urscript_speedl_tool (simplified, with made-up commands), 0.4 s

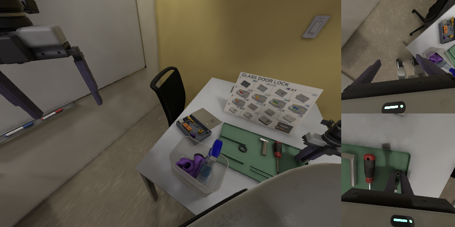R 674 577 273, 0 100 0, 86 0 -51, 16. L -266 189 233, 0 100 0, 92 0 39, 128. Base. Head -23 43. Camera 596, 0 68 73, 100 0 0

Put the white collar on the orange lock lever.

right: speedl(in_tool([0.000, -0.002, -0.096, 0.00, 0.00, 0.00]), a=5)
right: rq_move(237)
left: speedl(in_tool([0.000, 0.000, 0.000, 0.00, 0.00, 0.00]), a=5)
left: rq_move(0)
set_base([0.000, 0.000, 0.000])
set_head([0.00, 0.00])
